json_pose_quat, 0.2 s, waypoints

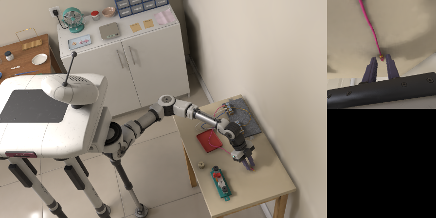R 869 70 24, 38 -32 -87, 65 76 1, 22. Base. Camera 810 -920 1623, -20 64 -75, 98 12 -16
{"arm": {"position": [0.869, 0.070, 0.024], "rotation": [0.240, 0.339, 0.906, -0.085], "gripper": 0.022}, "base": [0.000, 0.000, 0.000]}

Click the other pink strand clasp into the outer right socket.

{"arm": {"position": [0.871, 0.069, 0.021], "rotation": [0.239, 0.331, 0.909, -0.084]}}
